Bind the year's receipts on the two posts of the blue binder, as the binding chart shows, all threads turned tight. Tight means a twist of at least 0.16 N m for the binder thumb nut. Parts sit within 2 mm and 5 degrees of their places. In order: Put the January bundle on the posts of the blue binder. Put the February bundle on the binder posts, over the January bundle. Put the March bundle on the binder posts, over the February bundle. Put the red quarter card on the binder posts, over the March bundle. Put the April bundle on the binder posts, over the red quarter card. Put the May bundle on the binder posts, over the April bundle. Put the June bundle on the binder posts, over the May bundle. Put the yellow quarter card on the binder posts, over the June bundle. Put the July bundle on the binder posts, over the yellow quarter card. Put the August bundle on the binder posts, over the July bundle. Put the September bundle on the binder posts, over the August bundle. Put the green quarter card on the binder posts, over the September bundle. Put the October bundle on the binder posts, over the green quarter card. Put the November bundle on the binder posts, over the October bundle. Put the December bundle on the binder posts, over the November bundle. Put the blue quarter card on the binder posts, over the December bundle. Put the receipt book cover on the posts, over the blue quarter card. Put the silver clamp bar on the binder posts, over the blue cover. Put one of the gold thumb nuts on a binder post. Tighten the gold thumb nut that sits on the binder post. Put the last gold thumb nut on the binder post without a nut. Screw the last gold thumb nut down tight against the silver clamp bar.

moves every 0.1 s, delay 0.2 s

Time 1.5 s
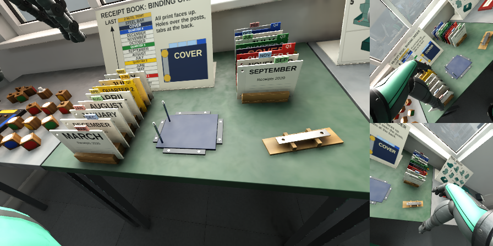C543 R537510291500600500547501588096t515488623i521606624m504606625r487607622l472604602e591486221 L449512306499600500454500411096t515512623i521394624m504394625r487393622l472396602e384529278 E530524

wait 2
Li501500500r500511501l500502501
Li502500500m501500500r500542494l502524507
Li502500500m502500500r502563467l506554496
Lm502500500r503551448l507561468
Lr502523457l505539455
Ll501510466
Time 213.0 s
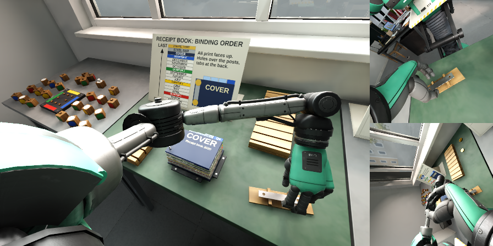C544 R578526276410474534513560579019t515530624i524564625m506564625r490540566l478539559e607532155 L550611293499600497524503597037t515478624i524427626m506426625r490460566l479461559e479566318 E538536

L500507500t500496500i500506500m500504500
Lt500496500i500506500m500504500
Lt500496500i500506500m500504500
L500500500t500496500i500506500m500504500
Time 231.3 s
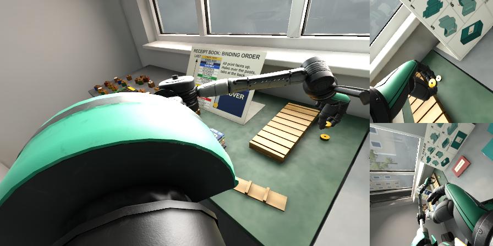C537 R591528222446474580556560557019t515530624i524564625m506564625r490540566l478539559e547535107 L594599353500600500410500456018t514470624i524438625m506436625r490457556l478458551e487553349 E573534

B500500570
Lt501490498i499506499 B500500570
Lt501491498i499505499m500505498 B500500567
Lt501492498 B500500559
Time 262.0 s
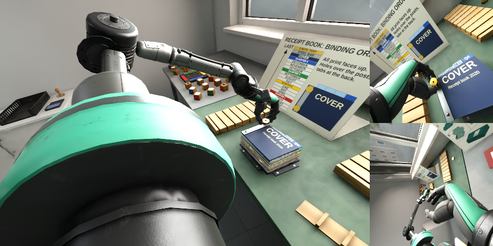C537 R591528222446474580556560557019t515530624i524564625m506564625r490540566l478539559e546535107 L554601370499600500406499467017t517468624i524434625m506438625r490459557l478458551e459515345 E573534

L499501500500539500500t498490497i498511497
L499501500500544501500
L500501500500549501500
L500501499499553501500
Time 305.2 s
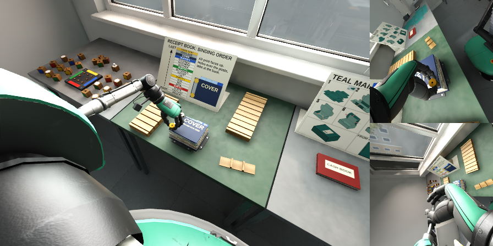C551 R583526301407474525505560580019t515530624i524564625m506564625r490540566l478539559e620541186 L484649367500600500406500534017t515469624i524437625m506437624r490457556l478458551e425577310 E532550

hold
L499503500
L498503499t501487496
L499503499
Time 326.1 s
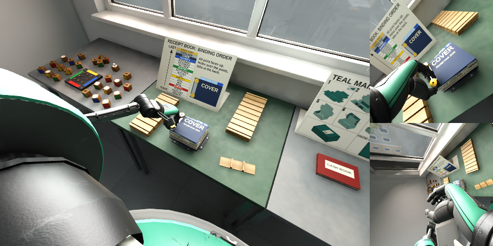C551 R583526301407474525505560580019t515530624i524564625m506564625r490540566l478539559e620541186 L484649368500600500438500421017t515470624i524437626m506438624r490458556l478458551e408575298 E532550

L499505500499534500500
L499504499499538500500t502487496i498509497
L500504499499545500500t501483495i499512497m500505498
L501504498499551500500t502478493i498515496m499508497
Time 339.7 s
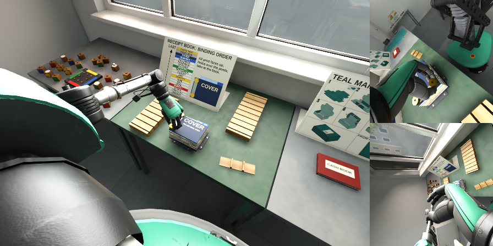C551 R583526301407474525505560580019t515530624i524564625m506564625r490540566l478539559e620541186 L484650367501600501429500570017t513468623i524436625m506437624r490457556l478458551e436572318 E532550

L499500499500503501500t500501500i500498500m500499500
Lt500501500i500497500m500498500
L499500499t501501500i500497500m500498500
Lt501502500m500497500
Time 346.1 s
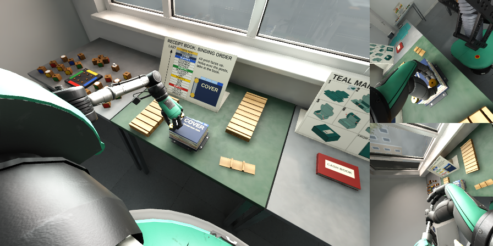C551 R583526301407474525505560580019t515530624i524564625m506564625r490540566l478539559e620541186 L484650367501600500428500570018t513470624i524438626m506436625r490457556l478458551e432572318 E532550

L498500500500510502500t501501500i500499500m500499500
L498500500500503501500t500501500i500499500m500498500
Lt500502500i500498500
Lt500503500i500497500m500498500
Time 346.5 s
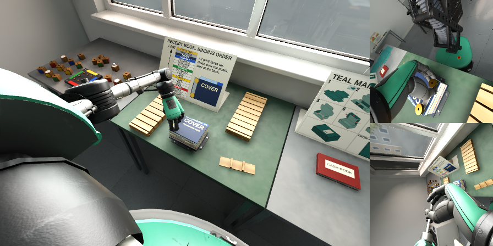C551 R583526301407474525505560580019t515530624i524564625m506564625r490540566l478539559e619541186 L484650367500600500456500590021t514471624i524436626m506435625r490457556l478458551e446570322 E532550

Lt500504500i500494500m500496500r500502502l500501502
Lt501503500m500495500r500501504l501502503
Lt501502500i500497500m500497500r500503504l501502505
L500500500500491500500m501500500r500501506l500501503e492498500
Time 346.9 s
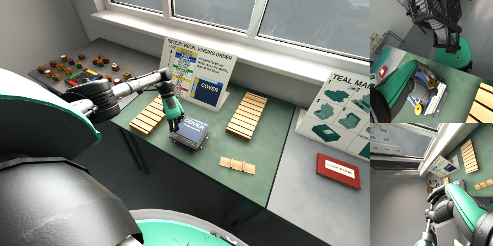C551 R583526301407474525505560580019t515530624i524564625m506564625r490540566l478539559e620541186 L484650367500600500457500590028t514475624i524432626m506431625r490458557l478459552e446570322 E532550

L501502500500471500500m500501500r500501503l500500502
L500502500500454499500m500501500r500500502l500500502
L499501500500446499500r500500502
L499500500501445499500l501500502
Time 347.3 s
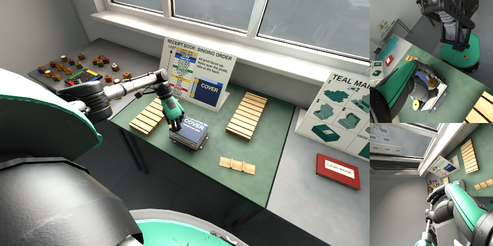C551 R583526301407474525505560580019t515530624i524564625m506564625r490540566l478539559e620541186 L484651367499600500434499575031t515476624i524430626m506430625r490460562l478460556e441571321 E532550

L499500500501445499500r500500502e447489477
L499499500501448498500r500500502l501500502
L499499500501456498500
L499499501501463499500
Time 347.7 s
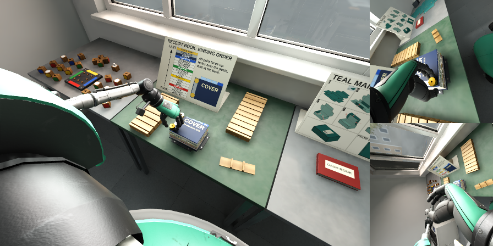C551 R583526301407474525505560580019t515530624i524564625m506564625r490540566l478539559e620541186 L484651368498600499400498506031t515476624i524430626m506430625r490460565l479461558e419570312 E532550

L498500502501466500500
L497500502501467500500m499505499e489494493
L497500502501468499500m498507498e491505488
L495500504501468500500m497509498
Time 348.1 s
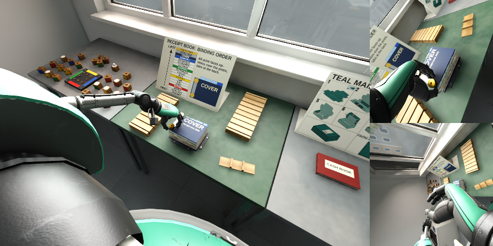C551 R583526301407474525505560580019t515530624i524564625m506564625r490540566l478539559e620541186 L484651367499600499409499459034t515476624i524430626m508425627r490460566l479461559e409564308 E532550

L495501504500465501500m497510497
L494501504500458501500m497511497
L494502503501452501500m497511497
L493502504501447502500m496512496
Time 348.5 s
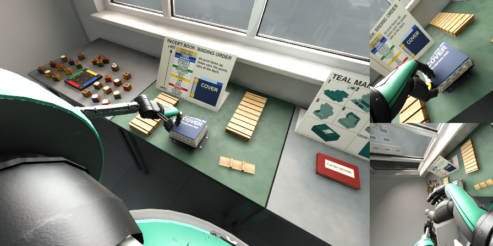C551 R583526301407474525505560580019t515530624i524564625m506564625r490540566l478539559e619541186 L485650367501600498443499418033t515476624i523432625m509425626r490460566l479461559e407568303 E532550

L493503503500444503500m497509497
L498501501500444502500i500499500m499502499
L500499499501445502500m501495502
L502498499501445502500m501493503e557525500
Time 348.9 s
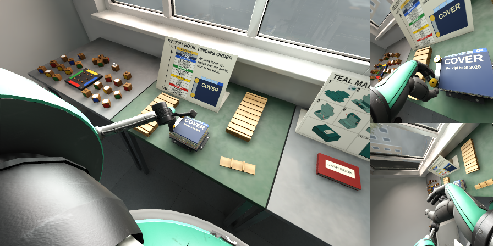C551 R583526301407474525505560580019t515530624i524564625m506564625r490540566l478539559e620541186 L483650368502600499505499400028t515476624i524430626m505436623r490460566l479461559e416584295 E532550

L502498499500445501500
L501498500500445501500
L501499499500445501500
L501498499500445501500
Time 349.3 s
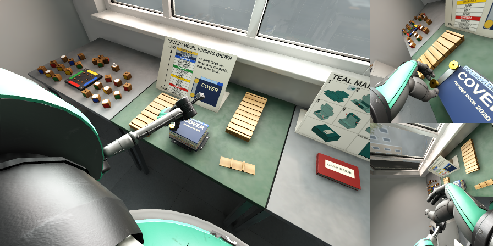C551 R583526301407474525505560580019t515530624i524564625m506564625r490540566l478539559e620541186 L483651367502600500582499442031t515476624i524430626m506430626r490460566l479461559e438595294 E532550

L501498499500452501500t500495500i500505500m500505500e545489517
L501499498500473501500t500494500i500506500m500506500
L500500499500493501500i500506500m500506500
Lt501494499i500503499m500503499
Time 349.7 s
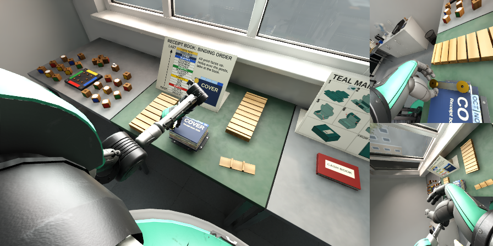C551 R583526301407474525505560580019t515530624i524564625m506564625r490540566l478539559e620541186 L483650367501600501599499511026t515474624i524432626m506433626r490460566l479461559e461594298 E532550

Lt501484495i499507497m500507496r500500497l500500498
Lt502481494i499508497m500507496
Lr500500497l501500497
L499499500499506500500t502478492i499509497m499508497r500500497
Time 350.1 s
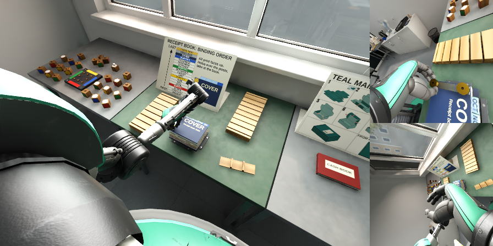C551 R583526301407474525505560580019t515530624i524564625m506564625r490540566l478539559e620541186 L483651367500600501599500512019t515471624i524437625m506437625r490460565l479461559e462594300 E532550

L499499500499527500500l501499498
L498500500500547500500i498510497m499509496r500500497l500500498
L498501500500555500500t501480493m500509497l500500498e443505486
L498501500500556500500m500508497r500499497l500500498
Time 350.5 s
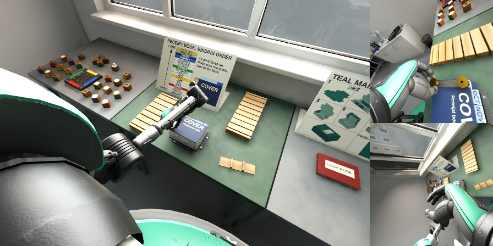C551 R583526301407474525505560580019t515530624i524564625m506564625r490540566l478539559e619541186 L483651367500600500599500486017t516469624i524436625m506438624r490460561l479460556e458595298 E532550

L498502500500557500500
L499502500499557500500t501481494i499510498m500506498r500499498l500499498
L498502500499557500500t500482495i499509498r500499498l500499498e442471502
L498503500499557499500t500483495m500505498
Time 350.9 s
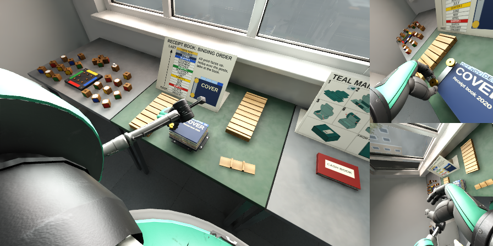C551 R583526301407474525505560580019t515530624i524564625m506564625r490540566l478539559e620541186 L483650367500600501565500424017t516469624i523437625m506438624r490459559l479460553e435594293 E532550

L498503500499557499500t500485495i499507498r500499499l500499499
L499504500499554499500t499487496i499506498m500504499r500499499
L499504500499548499500t499489497i499505498m500503499
L499503499499542499500i499506498r499499499e488463523
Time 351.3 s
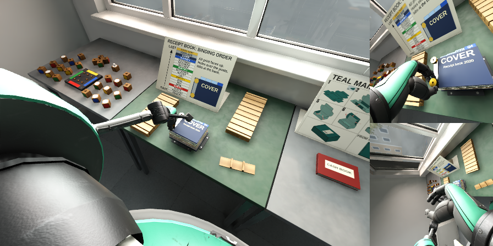C551 R583526301407474525505560580019t515530624i524564625m506564625r490540566l478539559e620541186 L484650368500600500487500401017t516469624i524436625m506438624r490458557l478459551e413581296 E532550

L498503500499538499500t500486496i499508498m500505498
L498503501500534500500t501483495i499509498m500507498
L498503501500530500500i499510497
L498503501499529500500
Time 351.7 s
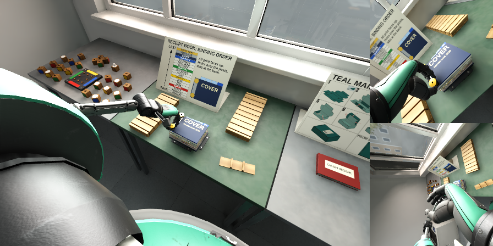C551 R583526301407474525505560580019t515530624i524564625m506564625r490540566l478539559e620541186 L484650368500600499430499429018t515469624i523436625m506437624r490457556l478458551e407566304 E532550

L498503501499532500500t501484495i499509497m500506498
L499503501499538500500t500486495m500505498
L500503501499541500500t500485495m500506498
L501502500499540500500t502472489i497516495m499512495r500500501l501500501
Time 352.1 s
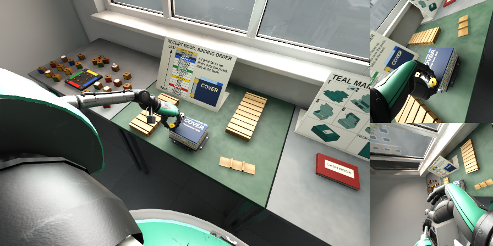C551 R583526301407474525505560580019t515530624i524564625m506564625r490540566l478539559e620541186 L484650368499600500404499473017t515468624i524436625m506438625r489457556l478458551e410564309 E532550

L501502500499538500500t504460479i496522491m499518491
L501502499499538500500i496523491
L501501499500537501500t504460478i497524490m499518491r500500499l500500499
L500501499500537501500
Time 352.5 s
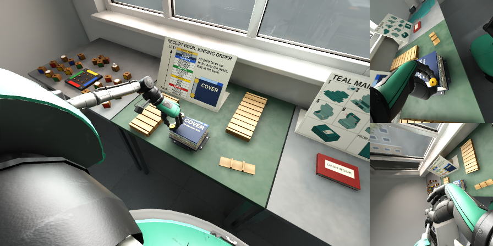C551 R583526301407474525505560580019t515530624i524564625m506564625r490540566l478539559e620541186 L484650368500600500403500523016t515468624i524436625m506439624r490457557l478458552e421570313 E532550

L500500498499537501500i495522491
L499500498499537501500t509462481i491518493m497518492
L499498499500535501500t515469485i491516493m498515493r500499500
L500498499500524501500t516474489i495516494m499512495
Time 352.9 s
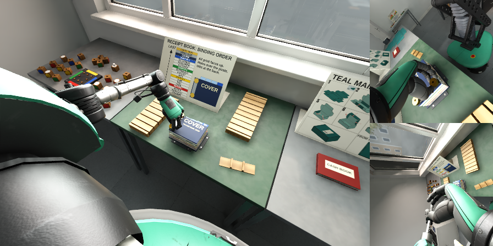C551 R583526301407474525505560580019t515530624i524564625m506564625r490540566l478539559e620541186 L485651368500600500428500570009t507464622i529440624m507440624r490458556l478458551e437572319 E532550

L500499499500510501500t515471487i496519492
Lt513471487
L498499499t512472488m501509496
hold
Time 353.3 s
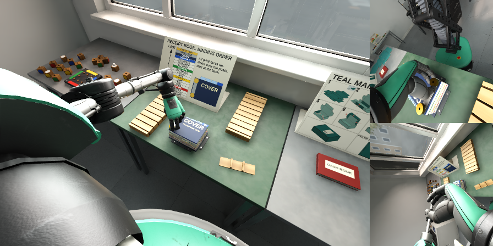C551 R583526301407474525505560580019t515530624i524564625m506564625r490540566l478539559e619541186 L485651367500600500457500590013t511466623i524436625m505441624r490457556l478458551e448570322 E532550

hold
hold
hold
Lm500507497
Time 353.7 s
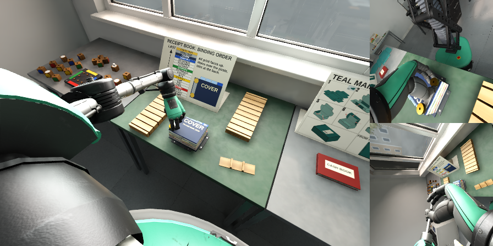C551 R583526301407474525505560580019t515530624i524564625m506564625r490540566l478539559e619541186 L485651367500600500457500591013t513467623i523436625m506442624r490457556l478458551e449570322 E532550

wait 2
L497499498500505500500
L497499498500511500500
L497499499500513501500
L497499499500512501500
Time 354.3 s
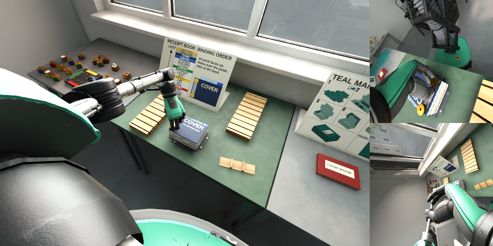C551 R583526301407474525505560580019t515530624i524564625m506564625r490540566l478539559e620541186 L485651367500600500463500593013t514467623i523436625m505442624r490457556l478458551e449570322 E532550

L496499499500508501500
hold
hold
Lt505470487i498522492
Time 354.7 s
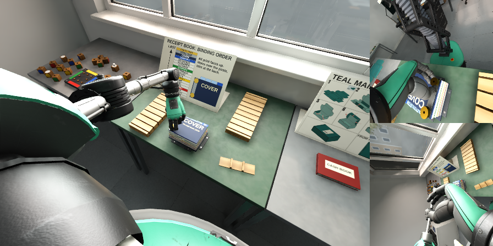C551 R583526301407474525505560580019t515530624i524564625m506564625r490540566l478539559e619541186 L485651367500600500477500597014t517467624i522435625m505442624r490457556l478458551e454569323 E532550

hold
hold
L496499499500505500500
L496499499500511500500
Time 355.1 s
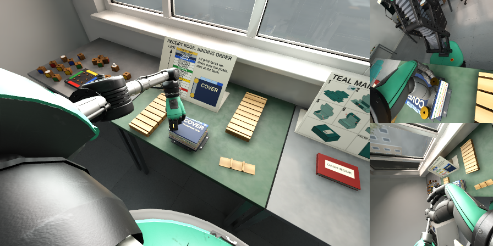C551 R583526301407474525505560580019t515530624i524564625m506564625r490540566l478539559e619541186 L485651367500600500477500597014t516467624i523435626m505442624r490457556l478458551e455569323 E532550

L495499499500512501500t505471487m500506497
L495499499500511501500
L495499499500507501500t504472488
hold
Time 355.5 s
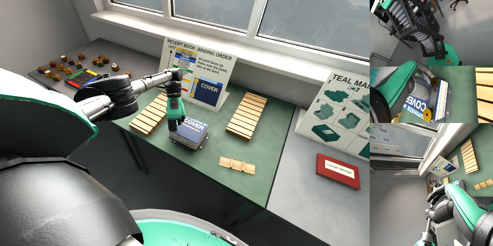C551 R583526301407474525505560580019t515530624i524564625m506564625r490540566l478539559e619541186 L485651367500600500492500600014t516467624i523435626m505442624r490457556l478458551e458568324 E532550

hold
hold
Li498521492m501505498
hold
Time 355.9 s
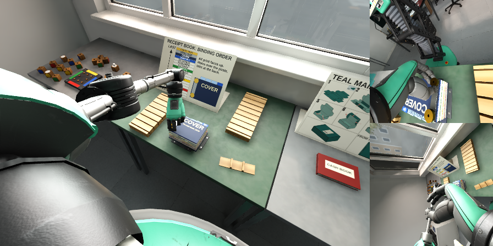C551 R583526301407474525505560580019t515530624i524564625m506564625r490540566l478539559e619541186 L485651367500600500496500600013t513467623i523435626m505442624r490457556l478458551e459568324 E532550

Lt508473489
hold
Lt509475490i496519492
L496499500m500505497
